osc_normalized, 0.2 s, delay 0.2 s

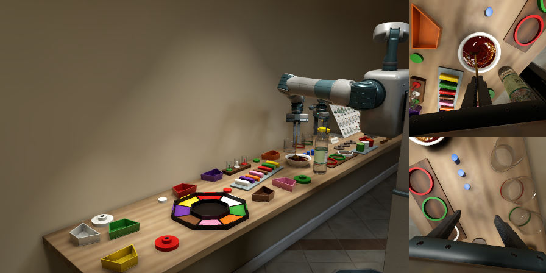R 598 -417 122, 0 0 -100, 86 -51 0, 94. L 564 -67 156, -20 28 -94, -84 -55 1, 6. Base. Camera -574 1843 764, 69 -68 -26, -71 -71 -1

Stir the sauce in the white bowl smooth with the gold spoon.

[-0.003, 0.000, 0.002, 0.000, 0.000, 0.000, -0.48, -0.205, -0.009, 0.003, 0.000, 0.000, 0.000, 1.00, 0.000, 0.000, 0.000]
